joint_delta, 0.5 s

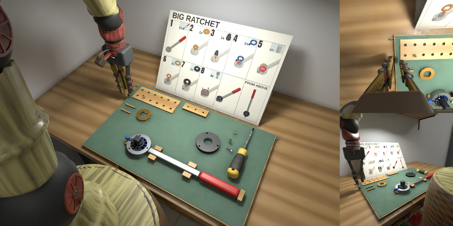R joints -27 13 43 89 0 36 29, 505 243 62, -2 -1 -100, -3 -100 1, 17. Torso joints 265. Camera 18 -244 654, 56 35 -75, 47 -88 -6

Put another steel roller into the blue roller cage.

R497521499481505493506500
